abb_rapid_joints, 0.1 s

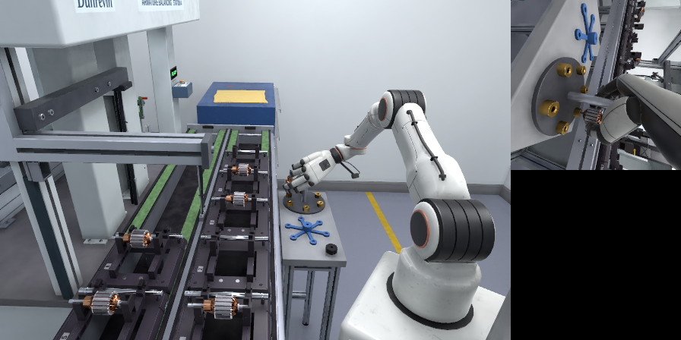R joints 54 60 70 -90 -97 12, 634 -386 849, 80 8 -59, -10 100 0, 38, tips 22 38 176, 33 97 178, 9 98 178, -14 61 79, -31 60 72. Torso joints 523. Base. Camera 50 650 1494, 53 -72 -44, -80 -60 1
MoveAbsJ [53.8,59.7,70.4,-89.8,-96.9,12.0], vmax, fine, tool0;
g_MoveTo 37.9;
Set_thumb [22.2,38.3,175.9];
Set_index [33.2,97.2,177.9];
Set_middle [9.0,97.7,177.7];
Set_ring [-14.3,60.5,79.1];
Set_little [-31.4,59.9,71.9];
Set_torso [523.3];
Set_base [0.0,0.0,0.0];

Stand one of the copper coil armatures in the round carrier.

MoveAbsJ [53.8,60.2,70.5,-89.9,-96.4,11.3], vmax, fine, tool0;
g_MoveTo 23.0;
Set_thumb [23.1,70.0,165.0];
Set_index [31.2,80.4,173.5];
Set_middle [8.4,81.4,172.2];
Set_ring [-14.8,60.3,79.5];
Set_little [-30.8,59.8,71.9];
Set_base [-0.1,-0.2,0.0];
